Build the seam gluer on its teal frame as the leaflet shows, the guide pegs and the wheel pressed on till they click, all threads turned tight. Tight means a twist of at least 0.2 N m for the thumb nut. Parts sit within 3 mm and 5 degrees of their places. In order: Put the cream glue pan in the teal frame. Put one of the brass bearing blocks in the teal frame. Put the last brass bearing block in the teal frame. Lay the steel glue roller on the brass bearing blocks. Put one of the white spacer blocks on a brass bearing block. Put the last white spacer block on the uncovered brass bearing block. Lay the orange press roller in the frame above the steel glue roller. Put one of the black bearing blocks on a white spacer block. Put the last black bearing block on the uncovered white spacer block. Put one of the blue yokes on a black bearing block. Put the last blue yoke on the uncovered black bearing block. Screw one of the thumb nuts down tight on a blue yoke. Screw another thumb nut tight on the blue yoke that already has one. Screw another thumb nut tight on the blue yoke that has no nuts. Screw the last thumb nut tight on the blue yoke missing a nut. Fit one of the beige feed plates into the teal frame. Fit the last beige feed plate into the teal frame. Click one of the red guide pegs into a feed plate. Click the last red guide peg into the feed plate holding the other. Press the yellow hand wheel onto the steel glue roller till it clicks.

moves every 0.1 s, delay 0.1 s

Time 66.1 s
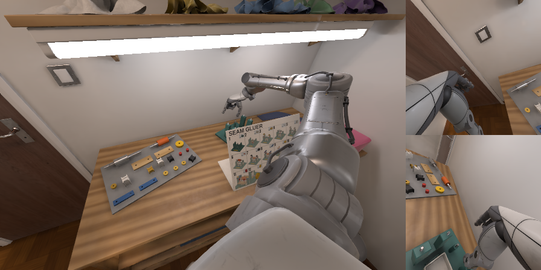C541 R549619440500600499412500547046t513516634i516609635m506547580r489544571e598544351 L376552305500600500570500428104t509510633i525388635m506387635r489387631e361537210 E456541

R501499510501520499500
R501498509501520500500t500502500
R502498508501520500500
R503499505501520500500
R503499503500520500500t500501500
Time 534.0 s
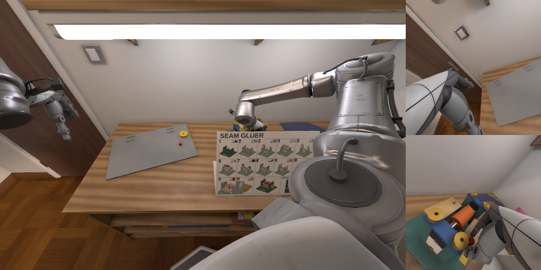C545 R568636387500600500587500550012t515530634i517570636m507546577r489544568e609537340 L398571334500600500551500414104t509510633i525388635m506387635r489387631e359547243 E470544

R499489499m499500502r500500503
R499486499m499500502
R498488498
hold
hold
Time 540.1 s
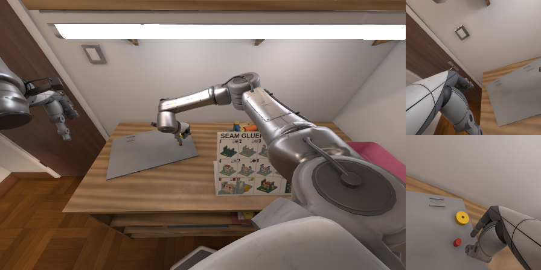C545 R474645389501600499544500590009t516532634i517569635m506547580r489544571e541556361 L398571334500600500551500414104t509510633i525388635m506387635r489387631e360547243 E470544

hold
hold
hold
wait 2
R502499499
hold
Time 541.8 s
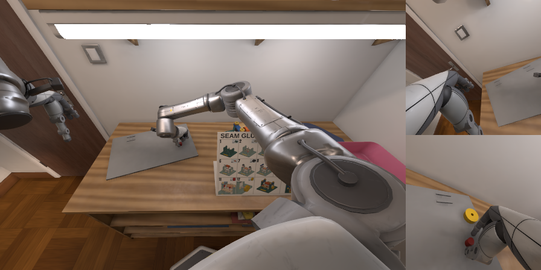C545 R470655392500600500544500590015t515528634i516573635m506547580r489544571e535563359 L398571334500600500551500414104t509510633i525388635m506387635r489387631e360547243 E470544

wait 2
Rt501503500i500497500
Rt501505500i500496500
Ri500496500
Rt501504500i500496500
Rt501503500i500496500
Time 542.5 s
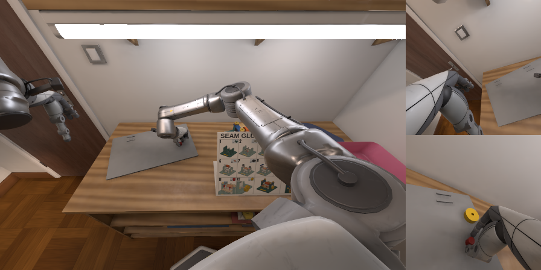C545 R470655392500600500544500590009t516533634i517570635m506547580r489544571e535563359 L398572334500600500551500414104t509510633i525388635m506387635r489387631e360547243 E470544

Rt500503500i500496500
Rt500503500i500495500
Ri500497499
Rt501509497i502490497m500500498r500500498
Rt501516494i502485494m500500496r500500497
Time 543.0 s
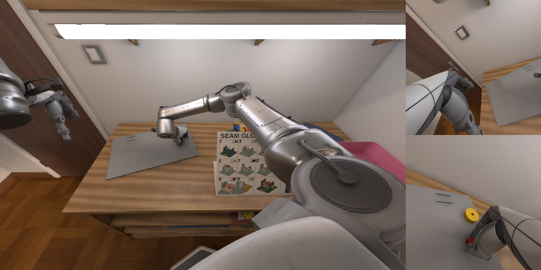C545 R470655392500600500544500590004t516535634i517565635m506547580r489544571e535563359 L398572334500600500551500414104t509510633i525388635m506387635r489387631e360547243 E470544

Rt501517494i502484494r500500497
Rt502517494i503483494m500500497r500500497
Rt501518494m500500497r500500497
Rt501518494i503483494m500500497r500500497
Rt501518494m500500497r500501497
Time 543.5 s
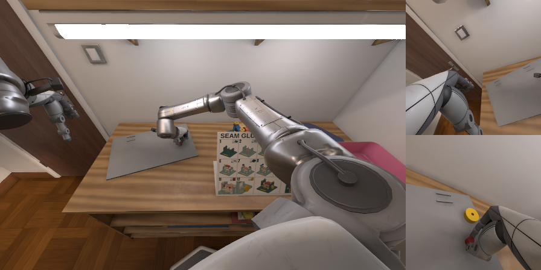C545 R470655392500600500544500590003t516537634i518565635m507547574r489544566e535563359 L398572334500600500551500414104t509510633i525388635m506387635r489387631e360547243 E470544

Rt501518494i502482493m500500497r500501497
Rt502519494m500500497r500501497
R500494499t501519493i503482493m500500497r500501497
R501486499t501519493m500500497
R504476499499503501500t501518493m500501498r500501499
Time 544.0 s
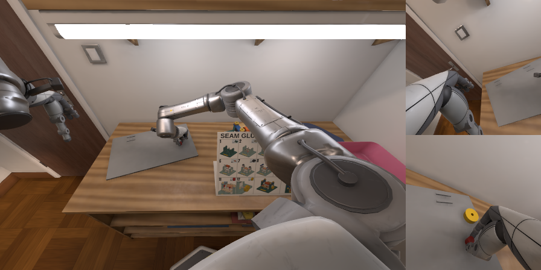C545 R470654392500600500544500590003t516537634i517565635m507547570r489545561e535563359 L398572334500600500551500414104t509510633i525388635m506387635r489387631e360547243 E470544

R509469499499507502500t501518494m500501498r500501499
R515468500498512503500t501518494m500501499
R519473500497516504500t501518494
R522476500496519504500t501518493
R524477501497520504500t501519493
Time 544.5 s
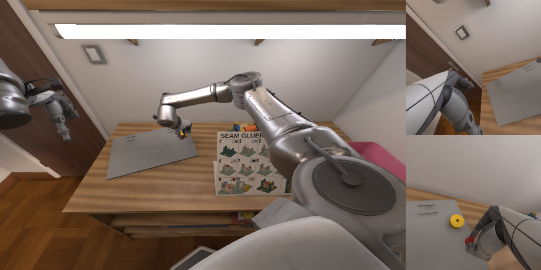C545 R476640392495600498560505580003t516537634i517565635m507548568r489546560e542555361 L398571334500600500551500414104t509510633i525388635m506387635r489387631e360547243 E470544

R524477500497520504500t501519493
R523477499496519505500t501518494
R523477499496519505500t501518494
R523477500497519505500t501518494
R523478500497520504500t501518493
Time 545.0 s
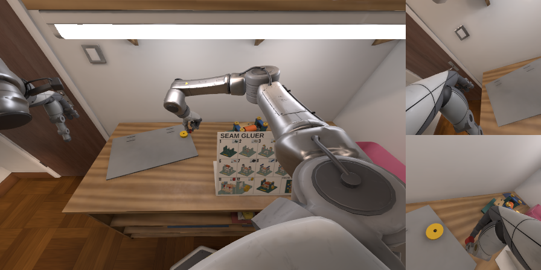C545 R489627392483599495585517551003t516537634i517565635m507548568r489546560e556549361 L398571334500600500550500414104t509510633i525388635m506387635r489387631e360547243 E470544

R523478500496519504500t501519493
R523477499496519504500t501519493
R524477499496519505500t501518494
R530478499497519504500t501518494
R540480499497519502500t501518494
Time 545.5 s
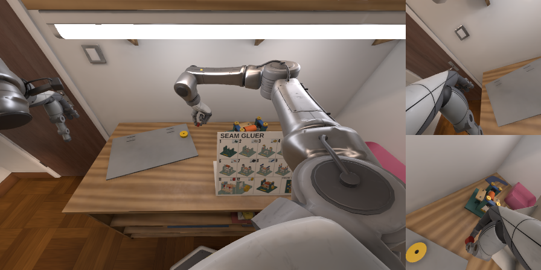C545 R501615392474597497595526518003t516537634i517565635m507548568r489546560e568545360 L398572334500600500550500414104t509510633i525388635m506387635r489387631e360547243 E470544

R548484499497516500500t501518494
R554490499498511498500t501519493
R557496499499507495500t501519493
R558500499500504494500t501519493
R557502499500502493500t501518494
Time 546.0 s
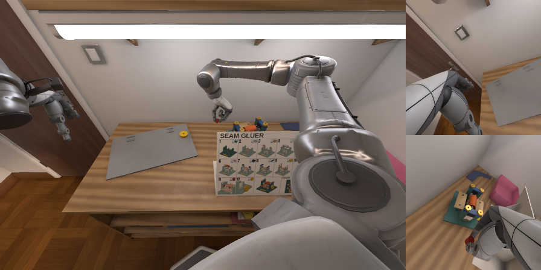C545 R525611392477597500597523499003t516537634i517565635m507548568r489546560e584541355 L398571334500600500550500414104t509510633i525388635m506387635r489387631e359547243 E470544

R557503499500501493500t501518494
R557502499500502493500t501518494
R557502498500502493500t501518493
R557502498500501493500t501519493
R556502499500501493500t501519493
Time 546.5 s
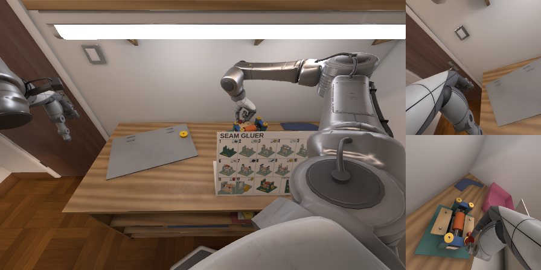C545 R559613392489599500599511496003t516537634i517565635m507548568r489546560e604536344 L398571334500600500550500414104t509510633i525388635m506387635r489387631e359547243 E470544

R555506499500502493500t501518494
R553512499500502493500t500518494
R543524499500501494500t500518494
R527537499500501496500t501518494e500511502
R513539499t501519493e494513507
